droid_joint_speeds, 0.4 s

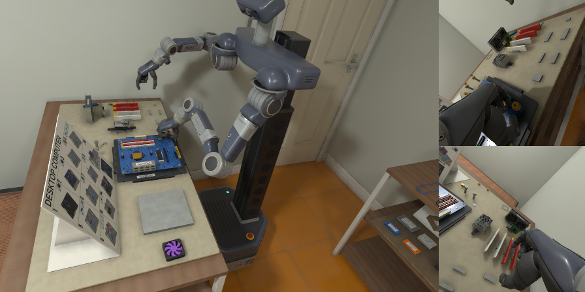R joints 91 89 -88 116 73 -59 30, 431 -350 181, 0 0 -100, 100 0 0, 40, tips 15 9 124, 15 84 125, 6 44 74, -10 40 66, -21 39 59. L joints 10 37 -81 105 9 -83 50, 371 -91 35, 0 0 -100, -87 49 0, 9, tips 17 -30 107, 18 -64 108, 6 -43 74, -10 -41 66, -22 -39 59. Torso joints 542. Base. Camera 599 971 797, -35 -73 -58, -93 34 14

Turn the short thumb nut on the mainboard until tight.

[0.01, 0.00, 0.00, 0.01, 0.00, 0.00, 0.00, 0.58, 0.000, 0.000, 0.000, 0.000, 0.000, 0.000, 0.000, 0.000, 0.000, 0.000, 0.000, 0.000, 0.000, 0.000, 0.000, -0.25, -0.01, 0.05, -0.01, -0.09, -0.11, 0.15, 0.90, 0.002, 0.003, 0.000, 0.000, 0.000, 0.000, 0.000, 0.000, 0.000, 0.000, 0.000, 0.000, 0.000, 0.000, 0.000, 0.000, 0.001, 0.000, 0.002]
